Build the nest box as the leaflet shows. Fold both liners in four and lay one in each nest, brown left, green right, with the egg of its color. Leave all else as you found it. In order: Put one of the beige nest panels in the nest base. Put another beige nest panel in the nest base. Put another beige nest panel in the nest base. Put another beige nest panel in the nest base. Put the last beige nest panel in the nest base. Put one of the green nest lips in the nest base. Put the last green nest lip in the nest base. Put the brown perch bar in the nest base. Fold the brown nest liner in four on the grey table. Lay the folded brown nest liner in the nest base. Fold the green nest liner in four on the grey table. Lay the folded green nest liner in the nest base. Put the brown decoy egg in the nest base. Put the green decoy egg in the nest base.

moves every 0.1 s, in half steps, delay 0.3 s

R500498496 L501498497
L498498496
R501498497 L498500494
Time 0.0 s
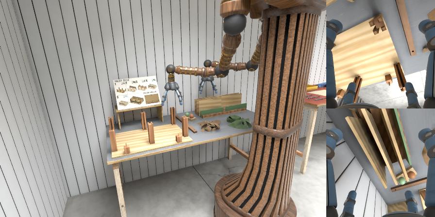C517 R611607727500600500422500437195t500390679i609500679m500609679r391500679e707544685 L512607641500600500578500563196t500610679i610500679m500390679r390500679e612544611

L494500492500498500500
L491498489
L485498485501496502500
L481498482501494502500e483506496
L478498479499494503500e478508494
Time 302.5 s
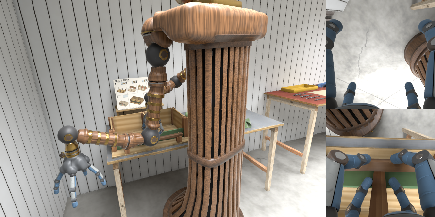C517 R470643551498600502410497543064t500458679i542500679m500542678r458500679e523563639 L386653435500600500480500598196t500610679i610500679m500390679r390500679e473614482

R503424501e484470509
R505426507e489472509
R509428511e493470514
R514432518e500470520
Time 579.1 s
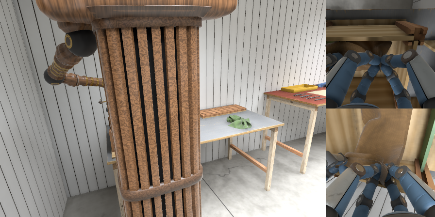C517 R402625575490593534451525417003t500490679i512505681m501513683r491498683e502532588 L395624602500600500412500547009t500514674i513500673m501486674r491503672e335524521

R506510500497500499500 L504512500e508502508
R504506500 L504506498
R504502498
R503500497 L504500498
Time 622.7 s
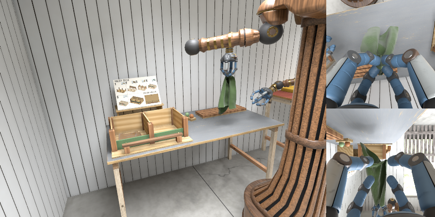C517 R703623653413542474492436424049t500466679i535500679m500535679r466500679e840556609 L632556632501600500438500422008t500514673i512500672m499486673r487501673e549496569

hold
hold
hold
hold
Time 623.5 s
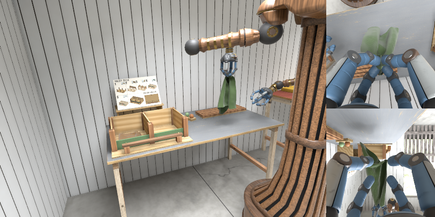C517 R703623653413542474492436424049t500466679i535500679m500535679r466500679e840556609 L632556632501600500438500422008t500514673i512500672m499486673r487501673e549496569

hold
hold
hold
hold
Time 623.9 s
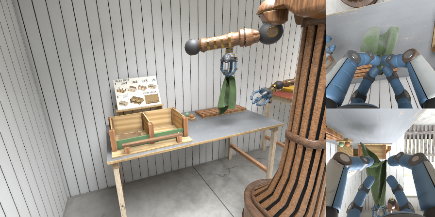C517 R703623653413542474492436424049t500466679i535500679m500535679r466500679e840556609 L632556632501600500438500422008t500514673i512500672m499486673r487501673e549496569

hold
R498498496
R493496494
R484492487
R473488481
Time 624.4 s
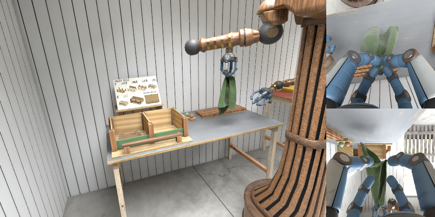C517 R703623653413542474492436424049t500466679i535500679m500535679r466500679e840556609 L632556632501600500438500422008t500514673i512500672m499486673r487501673e549496569

R461484475
R455480471e490496522
R454480469e489494526
R452480468e485498526
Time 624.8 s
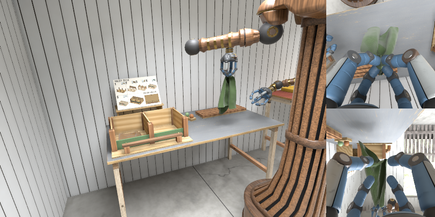C517 R699621651413542474492436424049t500466679i535500679m500535679r466500679e839556610 L632556632501600500438500422008t500514673i512500672m499486673r487501673e549496569

R452480468e482500523
R454482469e480498526
R458486472
R459490476
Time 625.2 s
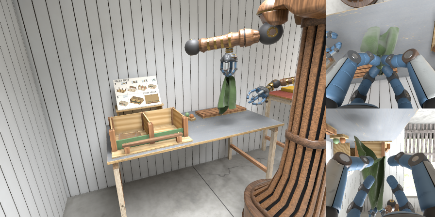C517 R689617645413542474492436424049t500466679i535500679m500535679r466500679e837555615 L632556632501600500438500422008t500514673i512500672m499486673r487501673e549496569

R463496479
R465500480
R466500482
R466500482e475502524
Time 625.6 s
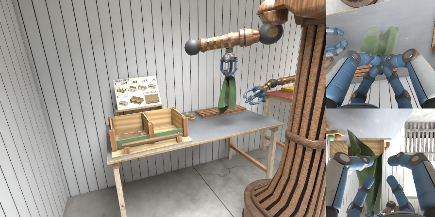C517 R679614639413542474492436424049t500466679i535500679m500535679r466500679e833555620 L632556631501600500438500422008t500514673i512500672m499486673r487501673e549496569

R466502482
R468502481
R468502481
R468502481
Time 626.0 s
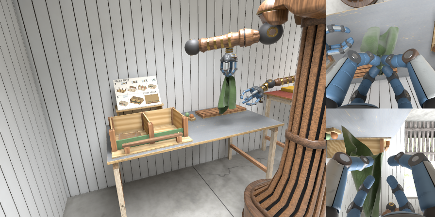C517 R671615635413542474492436424049t500466679i535500679m500535679r466500679e828556624 L632556631501600500438500422008t500514673i512500672m499486673r487501673e549496569

R471500484
R479500487e480498519
R488500492e487498514
R496500495e492500506
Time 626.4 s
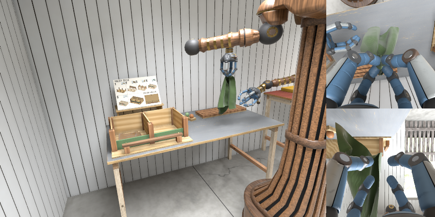C517 R664616632413542474492436424049t500466679i535500679m500535679r466500679e823557627 L632556631501600500438500422008t500514673i512500672m499486673r487501673e549496569

R499498498e496502500
Re496502500
hold
hold
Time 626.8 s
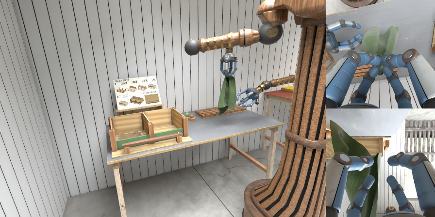C517 R660616630413542474492436424049t500466679i535500679m500535679r466500679e820557630 L632556632501600500438500422008t500514673i512500672m499486673r487501673e549496569

hold
R501500497
R498500496
R494502496
R488502497
R483504496
R481506495
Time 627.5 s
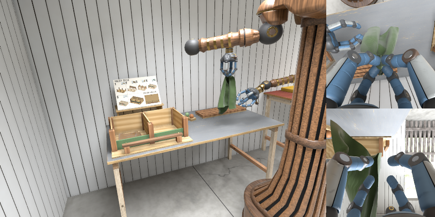C517 R660616630413542474492436424049t500466679i535500679m500535679r466500679e819557630 L632556631501600500438500422008t500514673i512500672m499486673r487501673e549496569

R478506494
R480506493
R482506493
R484506494
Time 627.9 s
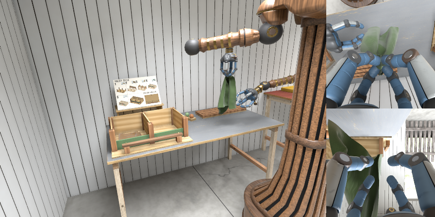C517 R656617629413542474492436424049t500466679i535500679m500535679r466500679e817558631 L632556631501600500438500422008t500514673i512500672m499486673r487501673e549496569

R484506494
R486506493
R486506493
R486506493
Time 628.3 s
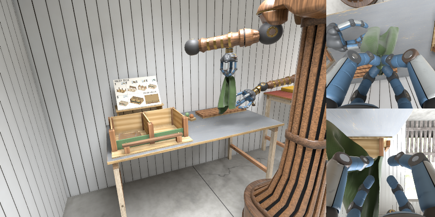C517 R652619628413542474492436424049t500466679i535500679m500535679r466500679e812560632 L632556631501600500438500422008t500514673i512500672m499486673r487501673e549496569

R488506492
R493504494e487500510
R497500497e491498510
R499500498e494500502
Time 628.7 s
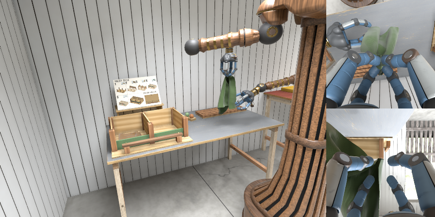C517 R648621627413542474492436424049t500466679i535500679m500535679r466500679e809562632 L632556631501600500438500422008t500514673i512500672m499486673r487501673e549496569

Re496502500
hold
hold
hold
